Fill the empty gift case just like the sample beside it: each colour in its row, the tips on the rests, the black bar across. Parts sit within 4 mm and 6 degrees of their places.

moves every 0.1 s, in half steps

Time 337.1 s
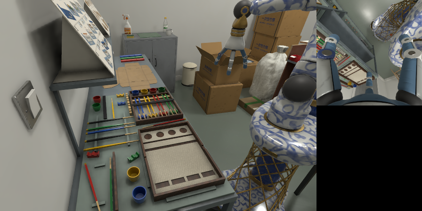C533 R588575462500600500561500421142t500418647i571541647m429541647e667505444

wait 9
R500498498
R496494490500502500500t500506500i495497500m505497500
R492490476500504500500t500512500i490494500m510494500
R486492456500506500500t500511500i490494500m510494500
R477494438500510500500t500509499i491495499m509495499
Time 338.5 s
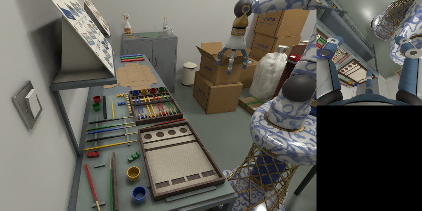C533 R586573457500600500559500419127t500429647i562536647m438536647e666504442

R469496416500514500500t500506500i491495500m509495500
R465498398500516500500t500505500i490495500m510495500
R463498388498518500500t500506500i490494500m510494500
R459498382498520500500t500507500i490494500m510494500
R457496380498520500500t500508500i490494500m510494500
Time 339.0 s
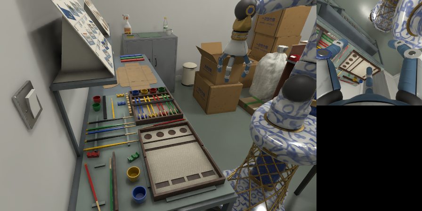C533 R576572429500600501545501411099t500438647i548528647m452528647e657499433

R457494380498520500500t500508500i490494500m510494500
R459492380498518502500t500508500i490494496m510494496
R459488378498518502500t500508500i490494492m510494492
R457486378498520500500t500509500i492496492m508496492
R457484380498520500500t500510498i496498494m504498494
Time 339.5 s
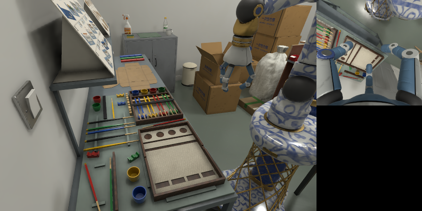C533 R565570395500600501528501404067t500451647i533519640m467519640e642495418

R459482386498518502500t500512492i497498495m503498495
R461480392498516502500t500512489
R467482408496514500500t500510497i491495495m509495495
R473486424496512500500t500499501i500500499m500500499
R480490446498510502500t500500498
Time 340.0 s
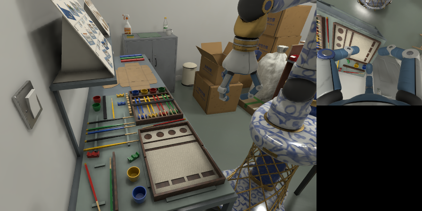C533 R556565368501600500514500401047t500466640i526515634m474515634e630497402

R486494464500506502500
R492500480i502501501m498501501
R496504490498502500500
hold
hold
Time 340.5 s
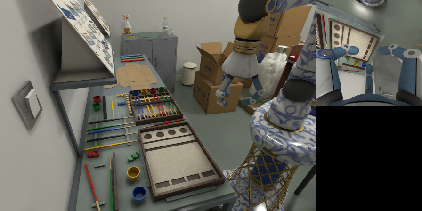C533 R554565362500600500510500401053t500465636i530517635m470517635e627498398

R500498500
hold
R500500500
B502495497
B504486491
B507475484
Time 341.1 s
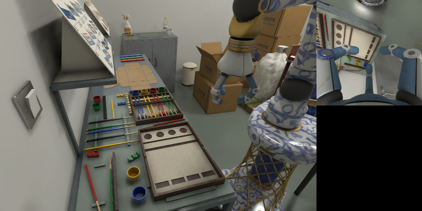C533 R550565366500600500509500400053t500465636i530517635m470517635e625498400

B509466478
B511458472
B513450468
B515444464
B516440461
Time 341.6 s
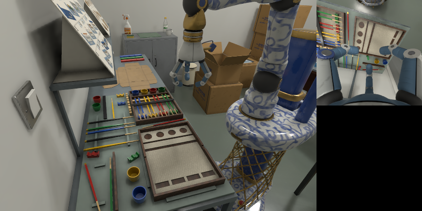C533 R522565397500600500497500400053t500465636i530517635m470517635e603498419

B516438459
B516436459
B516437459
B516439460
B515443463
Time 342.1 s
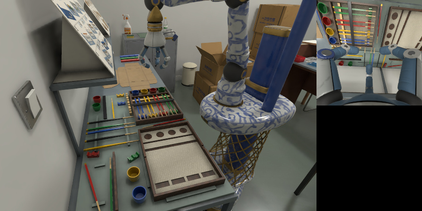C533 R492565441500600500481500402053t500465636i530517635m470517635e575498451

B513448467
B512455471
B510463476
B508472482
B505482488
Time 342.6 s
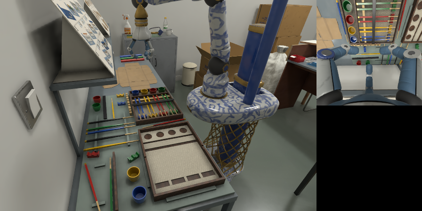C533 R478565470500600500472500404053t500465636i530517635m470517635e560498474

B502492494
hold
hold
hold
hold
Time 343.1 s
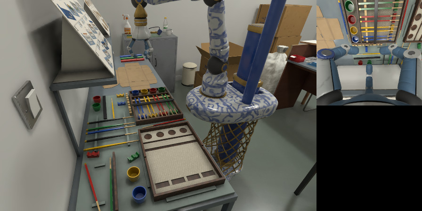C533 R478565471500600500471500404053t500465636i530517635m470517635e559498476

R500502500
R500508500e500508500
R500518500e500520500
R500528500e500532500
R500538500e500538500
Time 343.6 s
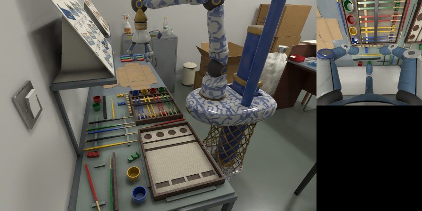C533 R478570471500600500471500404053t500465636i530517635m470517635e559502476

R500548500e500540500
R500550500e500540500
R500544500e500540500
R500540500e500540500
R500538500e500540500
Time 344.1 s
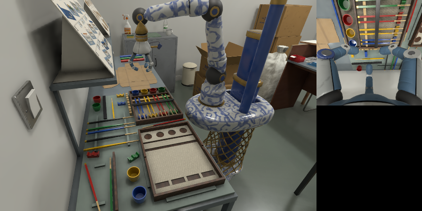C533 R478583471500600500471500404053t500465636i530517635m470517635e559513476

R500540500e500540500
R500538500e500540500
R500538500e500540500
R500536502e500540500
R500538502e500540500
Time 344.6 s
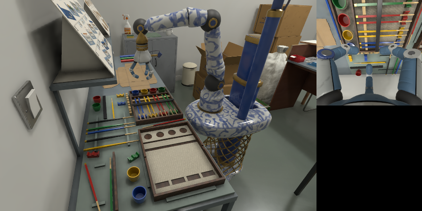C533 R478594471500600500471500404053t500465636i530517635m470517635e559524476

R500540500e500540500
R500540498e500540500
R500540500e500540500
R500540500e500540500
R500538500e500540500
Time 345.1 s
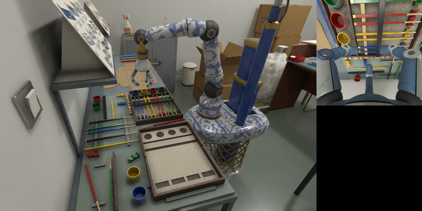C533 R478605471500600500471500404053t500465636i530517635m470517635e559535476

R500538500e500540500
R500536500e500540500
R500532500e502540500
R500520500e502532500
R500508500e500516500
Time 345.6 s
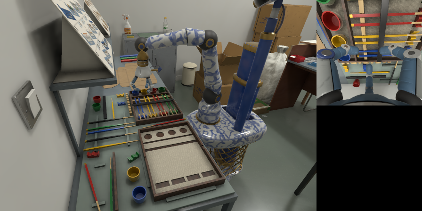C533 R478613471500600500471500404053t500465636i530517635m470517635e559546476

hold
hold
hold
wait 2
R490498498498500504500
R478494494498500510500
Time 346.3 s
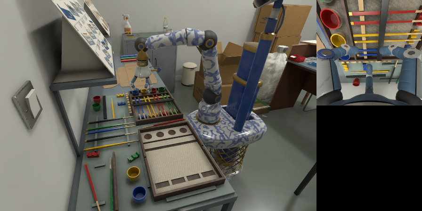C533 R476613471498600499471499404053t500465636i530517635m470517635e559546476

R458500490496502518500
R440508486492502526500
R418516481490502534500
R402522477488502540500
R390528473486502544500
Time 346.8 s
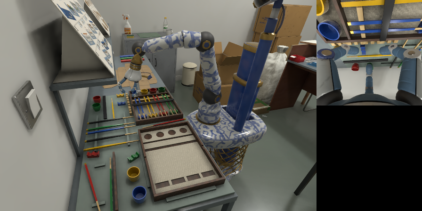C533 R454616465470595491473482405053t500465636i530517635m470517635e555548474

R386532473486502544500
R384534473490502540500
R382536473492500536500
R388538473494498524500
R398536477498498510500
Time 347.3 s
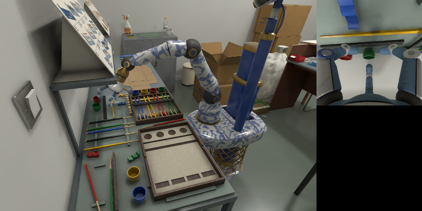C533 R422626457445582484479469407053t500465636i530517635m470517635e539555470

R414532481504496496500
R432526485508496484500
R454520490508498482500
R474514494508498484500
R490506498506498488500
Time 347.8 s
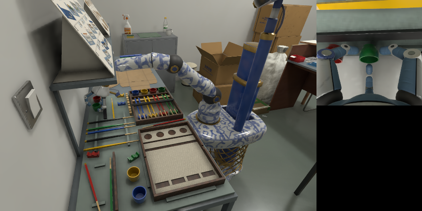C533 R409632454458590489478479405053t500465636i530517635m470517635e518573466

R494506500502498492500
R498502500
hold
hold
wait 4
R500502500
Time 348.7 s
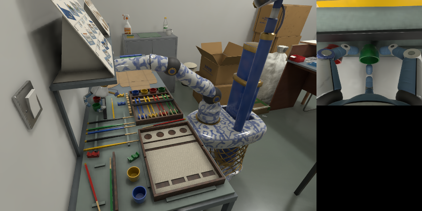C533 R409632454460591489479479404053t500465636i530517635m470517635e515576466

R500504500502500500500
R502506498
R502508498
R500506500
hold
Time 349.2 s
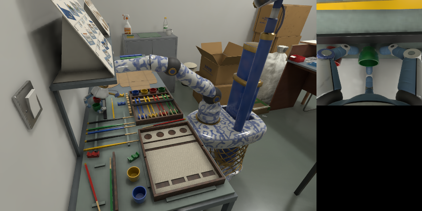C533 R409634454460591490479480404053t500465636i530517635m470517635e515576466

R500502502
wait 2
R500500500t500502498i498498497m502499497
Rt500505497i496497497m504498497
Rm504498498
Ri496498499m504498499
Ri495498500m505497500
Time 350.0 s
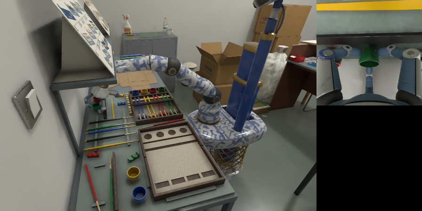C533 R409634454460591490479480404044t500470633i526515633m474515633e515576466

Rt500499501i499500500
Ri498499499m502499499
Rt500502500i495497497m504498497
Rt500505498i493496496m505497496
Ri494496497
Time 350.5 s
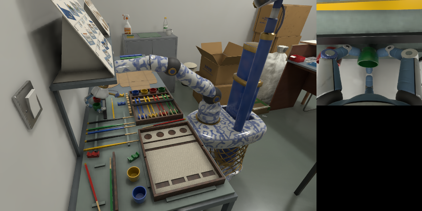C533 R409634454460591490479480404040t500470634i523513632m477513632e515576466

Rt500507496i493495498m507496498
hold
hold
R500492500i493495497m506496498
R500484500
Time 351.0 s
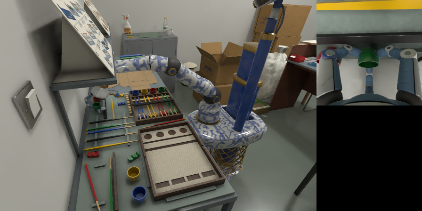C533 R409633454460591490479480404038t500471632i523513632m478513632e515576466

R504486494500502506500
R510490486498506512500
R526490472496514518500e560450468
R544488458494522524500
R566482445490532524500
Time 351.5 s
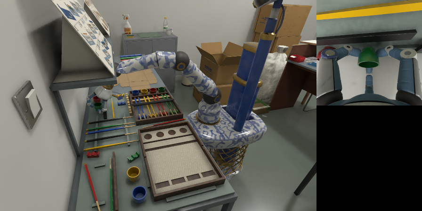C533 R414630448447585492472474408038t500471632i523513632m478513632e528566460

R584478443484542518500
R600478441480548510500i494494496m506495497
R610478441476552502500
R614480445476554492500
R616482451476556486500
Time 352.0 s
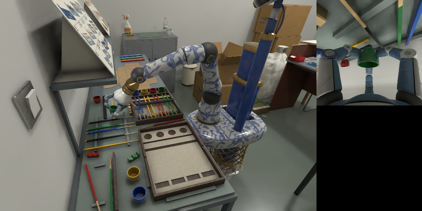C533 R441624432440580501439455436038t500471632i523512632m478512632e556554450

R616484455478560482500e576494473
R618486459480562480500e566498475
R620488459482562476500e556500480
R620490463484564474500
R620494465488566474500
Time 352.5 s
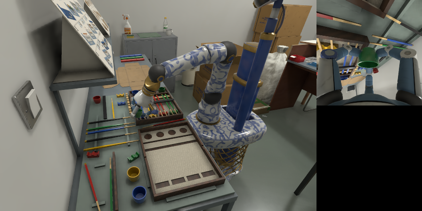C533 R474621422460591513409461490038t500471632i523512632m478512632e574553445

R622496467492568474500
R624500467496570474500
R622504469500570474500
R618510471506568474500e524524462
R610514475508564474500e522526460
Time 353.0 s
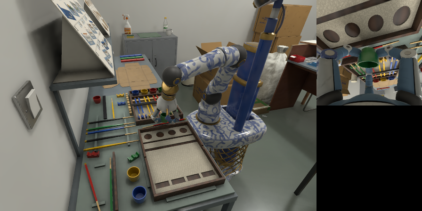C533 R509622414493597525416481551038t500471632i523512632m478512632e583556439

R594518479510552478500
R574522483510542482500
R552524488508530488500t500505498i495494497m505495497
R532522494506518492500
R518516498504508494500
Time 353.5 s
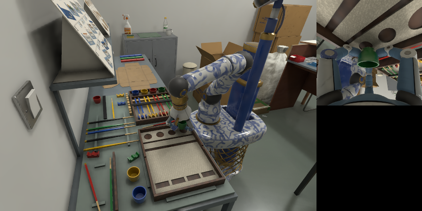C533 R527628410515594530437486576038t500470632i523511632m478512632e587560433

R506510498502504496500
R502504500
hold
R500500500
hold
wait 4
